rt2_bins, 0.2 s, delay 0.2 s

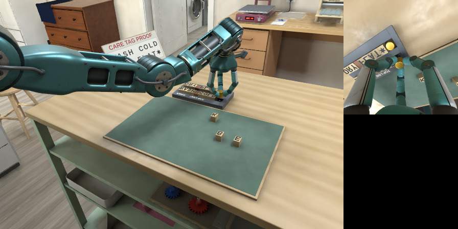R 665 -198 60, 0 0 -100, -87 -50 0, 17, tips 0 -18 153, 12 7 151, -16 9 152. Base. Camera -90 -481 494, 69 46 -55, 52 -85 -6

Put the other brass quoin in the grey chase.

0 128 129 126 128 128 128 251 128 128 128 127 129 128 128 128 128 128 128 128
